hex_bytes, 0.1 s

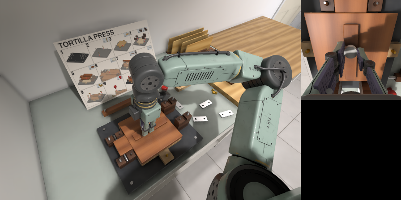R -4 462 253, 0 100 0, -56 0 83, 24. Base. Camera 1444, 2 78 63, 100 -3 0

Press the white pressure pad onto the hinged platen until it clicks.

800800811800800800FFC800800800
